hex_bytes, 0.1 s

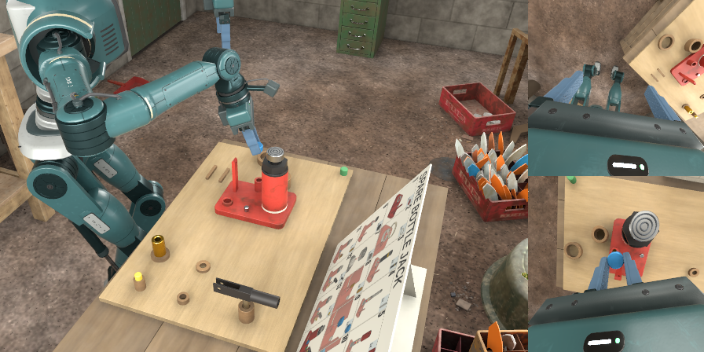R -19 662 972, 31 95 1, 4 0 -100, 26. L -103 541 1286, 0 100 0, 17 0 -99, 110. Base. Camera 828, 0 61 79, 100 0 0

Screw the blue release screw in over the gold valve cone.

7C87F08F1800800800FFF800800800800800800000800800800
